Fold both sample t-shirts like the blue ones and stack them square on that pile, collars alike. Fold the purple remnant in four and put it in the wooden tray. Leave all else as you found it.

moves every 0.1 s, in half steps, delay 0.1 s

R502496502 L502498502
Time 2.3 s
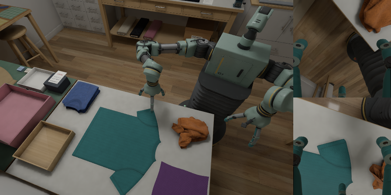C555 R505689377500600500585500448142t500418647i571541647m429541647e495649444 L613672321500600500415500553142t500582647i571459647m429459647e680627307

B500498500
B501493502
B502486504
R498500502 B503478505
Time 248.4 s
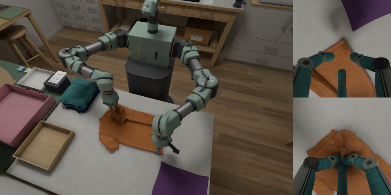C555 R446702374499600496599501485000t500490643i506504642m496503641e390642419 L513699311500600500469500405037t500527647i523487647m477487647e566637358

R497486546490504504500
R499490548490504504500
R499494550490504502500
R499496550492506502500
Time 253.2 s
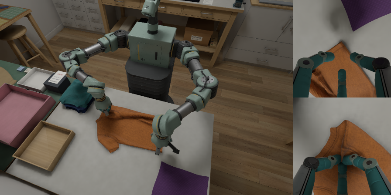C555 R434711369500600500599500486000t500490643i506504642m496503641e387650422 L513699311500600500469500405037t500527647i523487647m477487647e566638358

hold
R504498502
R508500502
R512502502
R514502504
R514502504
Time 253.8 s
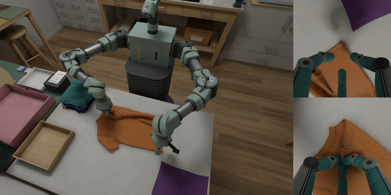C555 R435711369500600499599500486000t500490643i506504642m496503641e388650421 L513699311500600500469500405037t500527647i523487647m477487647e566638358

R514502504
R514502502
R512500502
R508500502
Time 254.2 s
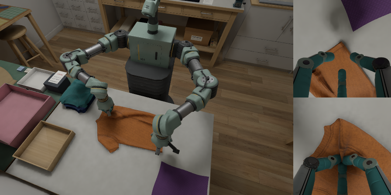C555 R438712369500600499599500486000t500490643i506504642m496503641e389651420 L513699311500600500469500405037t500527647i523487647m477487647e566638358

Rt500521486i476485479m522487481
Rt500519488i478486482m520488484
Rt500518490i480487484m518489486
Rt500513493i486490490m513492491
Rt500500499i500499500m499500501
Rt500492503i510504504m489505505
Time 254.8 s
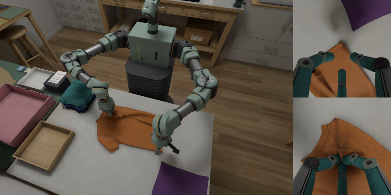C555 R439712369500600500599500486000t500490644i506505642m495504641e389651420 L513699311500600500469500405037t500527647i523487647m477487647e566638358

Rt500491503i512506505m487507506
Rt500492503
Rt500497501i504503502m495503502
Ri501501500m499501500
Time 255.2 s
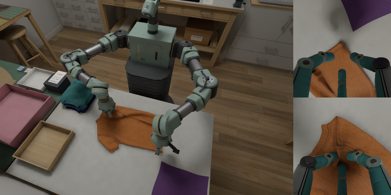C555 R439712369500600500599500486022t500481647i517510647m484510647e389651420 L513699311500600500469500405037t500527647i523487647m477487647e566638358

Rt500497500i502501500m498501500
hold
Ri502501500m498501500
hold
Rt500497500i503502500m497502500
hold
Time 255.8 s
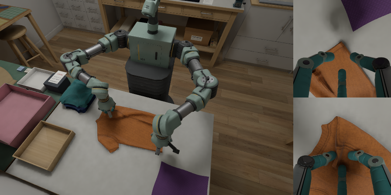C555 R439712369500600500599500486028t500478647i519511647m481511647e389651420 L513699311500600500469500405037t500527647i523487647m477487647e566638358

hold
hold
R500494502
R500478502
R500460502t500499500i501500500m499501500
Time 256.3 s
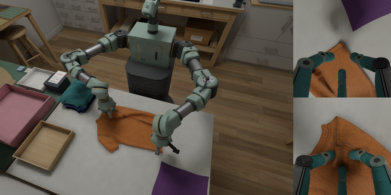C555 R439712369500600500599500486034t500475647i521513647m479512647e389651420 L513699311500600500469500405037t500527647i523487647m477487647e566638358

R502448502
R502446502500498500500
R502454500500488502500
R500464496500476502500t500499500m499500500
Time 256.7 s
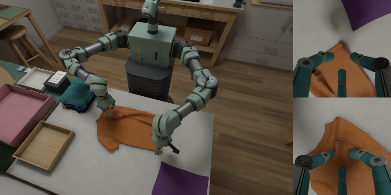C555 R439705369500600499599500486035t500474647i522513647m478513647e389645420 L513699311500600500469500405037t500527647i523487647m477487647e566638358

R498472486498466502500
R498474476498462502500i501501500
R497474464496460502500
R497476456496458502500
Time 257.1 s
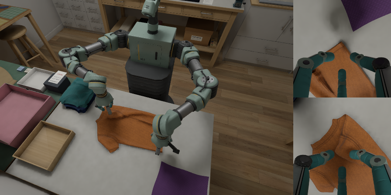C555 R438699367499600499600501504036t500473647i522513647m477513647e390643419 L513699311500600500469500405037t500527647i523487647m477487647e566638358

R497478446496456504500i501500499
R495480440496456504500t500499499i501500499m499501499
R497484436496454504500t500499500
R497486434496454502500
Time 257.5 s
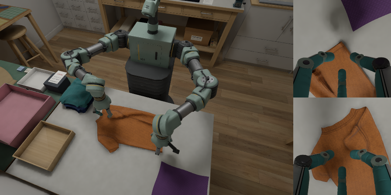C555 R438696357498600496595503530037t500473647i523513646m477513647e395644414 L513699311500600500469500405037t500527647i523487647m477487647e566638358

R497490436496454502500
R497494438496456504500
R499496440494456506500
R501498442494456506500
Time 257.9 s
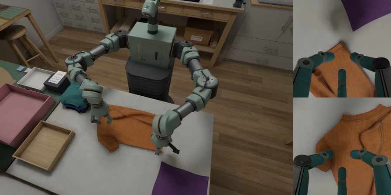C555 R437694345498600494583505555039t500472647i524513646m476514646e402647408 L513699311500600500469500405037t500527647i523487647m477487647e566638358

R503502446492458506500
R503506448492460508500
R503510450492464508500
R505510450494464508500
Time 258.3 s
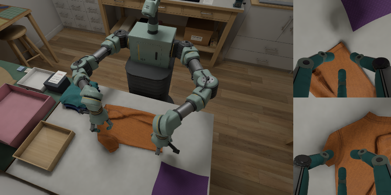C555 R437695334496599490566510575039t500472647i524513646m476514646e410651403 L513699311500600500469500405037t500527647i523487647m477487647e567638358

R505512454494468506500
R505512458494470506500
R503512464494474504500
R503510468494476504500
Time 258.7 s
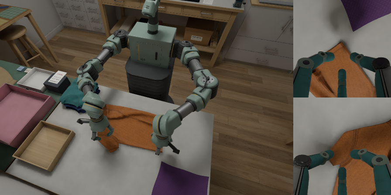C555 R438697325495599486548515586039t500472647i524513646m476514646e418654399 L513699311500600500469500405037t500527647i523487647m477487647e567638358

R504506482
hold
R500498502
hold
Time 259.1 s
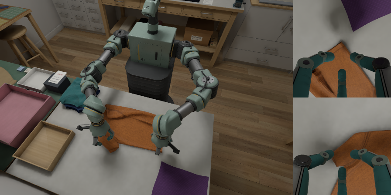C555 R439699320495598483539517591039t500472647i524513646m476514646e422656397 L513699311500600500469500405037t500527647i523487647m477487647e567638358

R498498504500500500500
R500496504
hold
R500496504 L500498504t500499500i499500500m501500500
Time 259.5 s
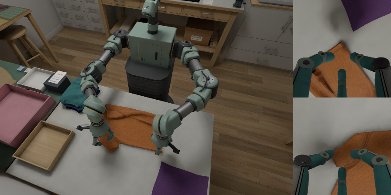C555 R439699320495598483539517591039t500472647i524513646m476514646e422656397 L513699311500600500469500405037t500527647i523487647m477487647e567638358

R496506506502500500500 L500508504
R492518510504502498500 L498518504t500498499i498501499m501501499
R488530512506504498500 L498530506m501501500
R486536512506504496500 L496536506i498501499
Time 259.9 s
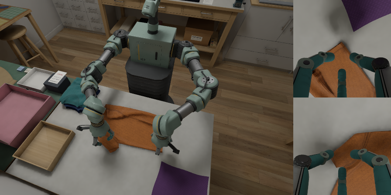C555 R438700321495599485539516591039t500472647i524513646m476514646e422656397 L513701311500600500469500405035t500526647i522487647m478487647e567639358

R484540514508504496500 L496542506t500496499i494503498m505503498
R484542514508504496500 L496544506t500498500i498501500m502501500
R486540514508504498500 L498542506t500496499i494503498m507504497
R486540514508504498500 L498542506t500500501i501500501m500500501
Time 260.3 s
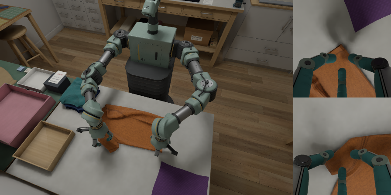C555 R436708323497599489541511590039t500472647i524513646m476514646e421660397 L513708311500600500469500405028t500522646i518489645m481489646e567643357

R488534514508504498500 L498536506t500497500i496502499m504502499
R490528512t500503499i497499500m502498500 L498530506t500499501i501500502m499500502
R494518510504502498500t500506498i494497498m506496498 L498518506500500500500t500496498i495503498m505503498
Rt500504500i498499501m502499501 Lt500498501i500500501m500500501
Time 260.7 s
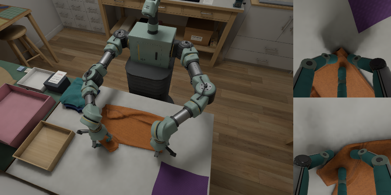C555 R434714324498600494544507590039t500472647i524513646m476514646e422664397 L512715312500600500469500405023t500520646i516490645m484490646e567647357

R500500508t500500501i499500500m501500500 Lt500495498i494503497m506503497
R500500508t500509497i488493495m512493495 L500500504t500489495i487507493m513508493
R500500508t500522489i473485483m526485484 L502502506t500481490i477513485m523513485
R500500508t500529483i466481474m533481475 Lt500480489i476514482m524514482
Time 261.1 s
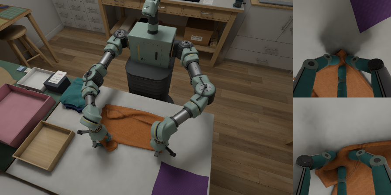C555 R433716325498600495544505590027t500478646i518511645m481510645e421664397 L512717312500600500469500405009t500514644i510494643m490494643e567648357

Rt500521487i476486481m525486481 Lt500481489i477513482m523513482
R500496508t500517490i478488484m523488484 L500496506t500481488i476513481m525514480
R500496508t500517490 Lt500480487i474514479m526514479
Rt500518489i477488482 L502496506m526515478
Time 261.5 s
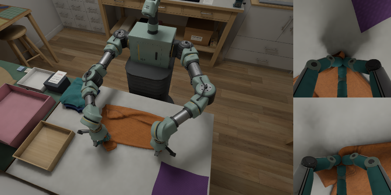C555 R433716325498600495544505590002t500490641i507503640m491503640e421665398 L512717313500600500469500405001t500510643i507497642m493496642e567648357

R500498508t500520488i476488481m525488481 Lt500479487i474513478
Li477510480m526516477
R502496508i476487481m525487481 L500498504t500479486m527516477
Rt500520487i475487480 L500498506
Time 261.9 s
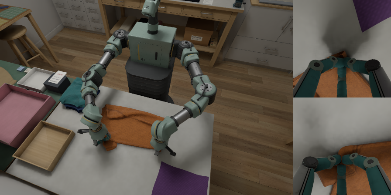C555 R433716326498600495544505590002t500490642i507503641m492504641e420665398 L512717313500600500469500405000t500509643i504501640m493495642e568648357

R502496508 Li477511480
Rm526487480 L502498506
Ri475486479
hold
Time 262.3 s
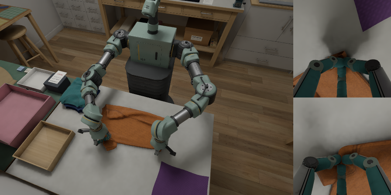C555 R434716327498600495544505590002t500490643i507503641m492503641e419665398 L513717314500600500469500405000t500509643i504500640m493495642e568648357

Rt500521486
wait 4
R500498506
hold
hold
R500496506
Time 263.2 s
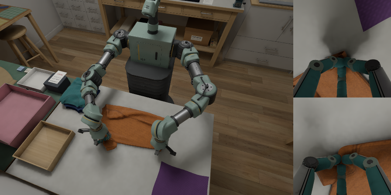C555 R434716327498600495544505590002t500490643i507503641m492503641e419665399 L513717314500600500469500405000t500509643i504500640m493495642e568648357

hold
hold
R500490504 L500492504
R500482506 L500486504
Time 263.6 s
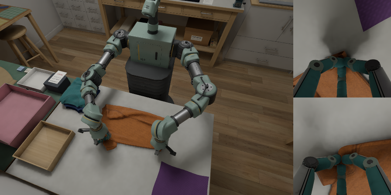C555 R434716327498600495544505590002t500490643i507503641m492503641e419665399 L513717314500600500469500405000t500509643i504500640m493495642e568648357

R500474508 L502480504
R500470510 L502478506
R502466512 L502476508
R502466516 L502476508
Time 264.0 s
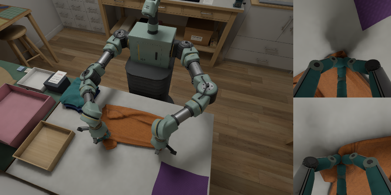C555 R434712328498600495544505590002t500490643i507503641m492503641e418664399 L513714314500600500469500405000t500509643i504500640m493495642e569647357

R502466518 L504476510
R504466520m526487479 L504476510
R506466522502498500500 L504476514
R507466526504494498500 L504474516
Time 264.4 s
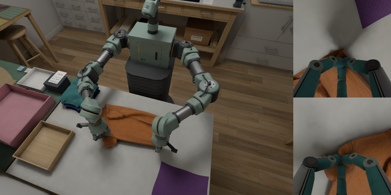C555 R435706330498600495544505590002t500490643i507503641m492503641e415661400 L513710315500600500469500405000t500509643i504500640m493495642e570644358

R507468532504492498500 L506476518
R509468538506492498500 L508476520
R511472540506494498500 L508480522
R509478540506494498500 L508484524
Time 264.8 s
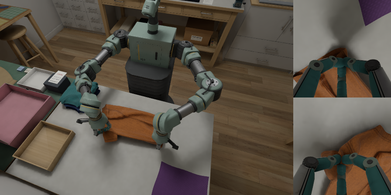C555 R436701336499600498540502592002t500490643i507503641m492503641e412658402 L515707318500600500469500405000t500509643i504500640m493495642e573642358

R509488540504492498500 L509492526
R509496538502492500500 L509496526
R511504538500492500500 L506500524
R511508536500494500500 L506504524
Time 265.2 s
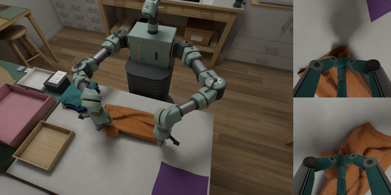C555 R438700342500600500536500593002t500490643i507503641m491503641e407656404 L516705322500600500469500405000t500509643i504500640m493495642e576641359

R509512534500494500500 L506506522
R509514530502494500500 L506508522
R509516528 L506508520
R509516526500496500500 L506508518
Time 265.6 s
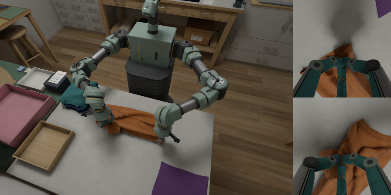C555 R439702348500600500533500595002t500490643i507503641m491503641e404658407 L517707326500600500469500405000t500509643i504500640m493495642e579641359

R504510518 L504506512
hold
hold
hold
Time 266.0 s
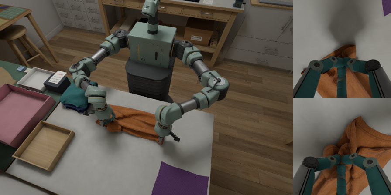C555 R440704350500600500531500595002t500490643i507503641m491503641e402659408 L518708327500600500469500405000t500509643i504500640m493495642e580642360

hold
hold
hold
R500498500
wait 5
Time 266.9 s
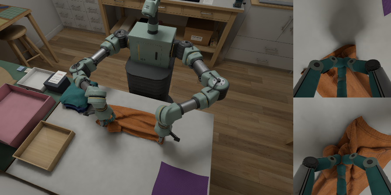C555 R440704350500600500531500595002t500490643i507503641m491503641e402659408 L518708327500600500469500405000t500509643i504500640m493495642e580642360

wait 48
R500498508 L502498508
R502500512 L502502512
R502504516 L504504516
R504508518 L504506518
R504510518 L506508518
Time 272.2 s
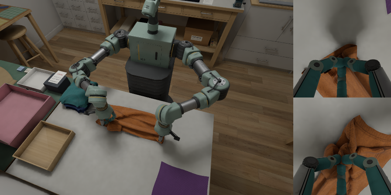C555 R440705351500600500531501595002t500490643i507503641m491503641e401660408 L518709329500600500469500405000t500509643i504500640m493495642e581643360

R504512518 L506508518
R502514516 L506510518
R502514516 L504508516
R502514514 L504508514
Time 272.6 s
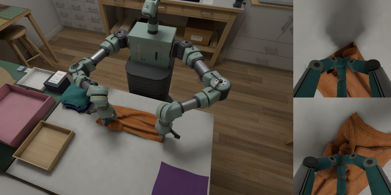C555 R441708354500600500531500595002t500490643i507503641m491503641e400661410 L519711332500600500469500405000t500509643i504500640m493495642e583644360

R502510510 L504506510
R502506508 L502502508
R500502504
hold
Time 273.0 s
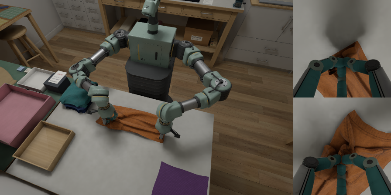C555 R442710355500600500531501595002t500490643i507503641m491503641e399663411 L520712333500600500469500405000t500509643i504500640m493495642e584645360

hold
hold
R500496500 L500498500
R498496496 L500498498
R498496494 L500498498
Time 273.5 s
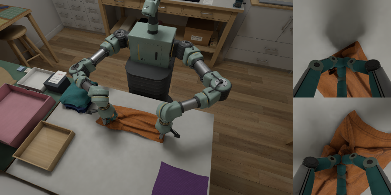C555 R441710355500600500531500595002t500490643i507503641m491503641e399663411 L519712333500600500469500405000t500509643i504500640m493495642e584645360

R496496492 L498496496
R496496492e512508492
R496496492e512512494 L498496496
hold
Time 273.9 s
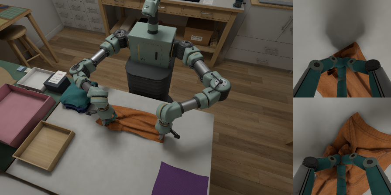C555 R441710353500600500531500595002t500490643i507503641m491503641e400663410 L519712332500600500469500405000t500509643i504500640m493495642e584645360

Lt500480487i478510482m525515479
Lt500482489i481508485m523514482
Rt500519488i477488481m524488482 Lt500483490i482508487m521513484
Rt500516491i480490486m521490486 Lt500488493i488504492m515510489
Rt500515492i482491488m519491488 Lt500500499i501497501m502502499
Rt500510495i487494492m514494492 Lt500508502i511491505m491496503
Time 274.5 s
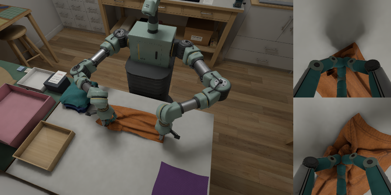C555 R441710353500600500531500595002t500490643i507503642m491503642e401664410 L519712332500600500469500405000t500509644i504500641m494495643e583644360

Rt500499500i499501500m502501500 Lt500509503i512490506m489495504
Rt500493503i508506504m494506504
Rt500489503i512508505m490508505 Lt500506502i507496502m493496502
Ri512508504m489508504 Lt500503500
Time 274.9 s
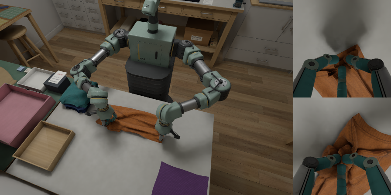C555 R441710353500600500531500595006t500487644i509505643m490505643e401664410 L519712332500600500469500405019t500518646i515491646m485491646e583644360

Rt500495501i506504502m494504502 Lt500502500i502499500m498499500
Rt500499500i501501500m498501500
Rt500497500i502501500m498501500 Lt500503500i502498500m497499500
hold
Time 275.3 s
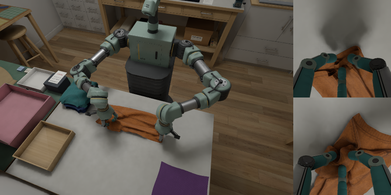C555 R441710353500600500531500595028t500478647i519511647m481511647e401664410 L519712332500600500469500405026t500521647i518489647m482489646e583644360

Rt500498500 Li502499500
Lm499499500
R500494502 L500496502
R500480502 L500492502
R500462502t500499500m499500500 L500486502
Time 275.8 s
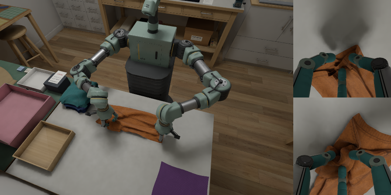C555 R441710353500600500531500595032t500476647i521512647m479512647e401664410 L519712332500600500469500405031t500524647i520488647m480488646e583644360

R500450502 L500480502
R500446504i501500500 L500478502t500501500m499500500
R504454504500506500500 L500476502
R508462506498512500500t500499500i501501500m499501500 L500476502
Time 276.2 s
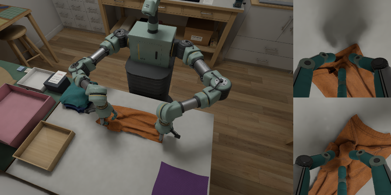C555 R441703353500600500531501595033t500475647i521512647m479512647e400659409 L519710332500600500469500405032t500524647i521488647m479488646e584643360

R522470508496520500500 L498476502
R538474511496524500500t500499500i501501500 L498476500i501499500
R556476517496528500500t500499500 L498476500
R572476521496528500500t500499500i501501500m499500500 L500478500t500501500i502499500m499499500
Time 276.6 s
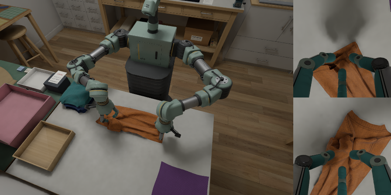C555 R444697354499600498541502591035t500474647i522513647m478513647e401653409 L519706332500600500469500405033t500525647i521488647m479488646e583641361

R588478522494530500500 L500480498502500500500
R598480522494530500500t500499500i501500500m499501500 L498480496506500498500t500502500i502499500m498499500
R606486522494532500500 L496482492508500498500
R606488522494532500500t500499500m499501500 L494482488508500498500t500502500m498499500
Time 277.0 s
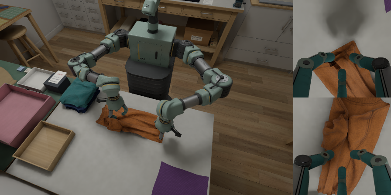C555 R458694357498600495557505582037t500473647i523514647m477513647e406646405 L519703331500600501469501405036t500526647i523487647m478487647e582639361

R602492518494532498500t500499500e565480467 L492486486506500498500m499499500
R594494514494530498500 L490486484506500498500t500502500i501499500m499499500
R588498510494530498500 L490488484506500498500t500501500
R584498508494530498500i501501500 L490488484506500498500t500501500i502499500m499499500
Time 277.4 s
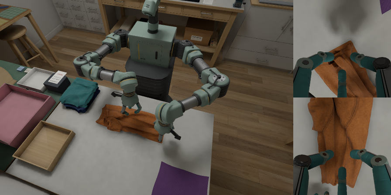C555 R477693360497600492572508569039t500472647i523513647m476514647e417641400 L518700328501600506469506405039t500528647i524486647m476486647e578637360

R584500508494530496500 L492492486504500498500
R582502506494530496500 L494492488504500498500
R580504504492528496500
R578504502492528498500
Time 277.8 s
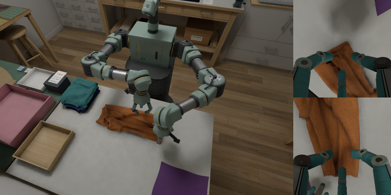C555 R492693361497599489583509554040t500472647i524514647m476514647e429637396 L516699325503600510469510406042t500529647i525485647m475485647e573636359

R576508502494526498500
R572508501494526498500t500499500m499500500
R568510501494524498500
R564510499494522498500e564510491
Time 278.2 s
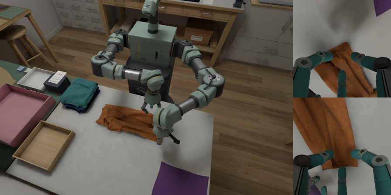C555 R506695361495599486591510539040t500472647i524514647m476514647e442634393 L516699325503599510469511406042t500529647i525485647m475485647e573636359

R560510499494520498500
R556512499496518496500
R550510499496518498500
R542510499496514498500
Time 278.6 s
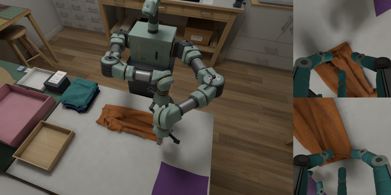C555 R517697360494598483596510526041t500471647i524514647m475514647e454635392 L516699325503599510469511406042t500529647i525485647m475485647e573636359

R526504499496510498500
R512502500498504498500
hold
hold
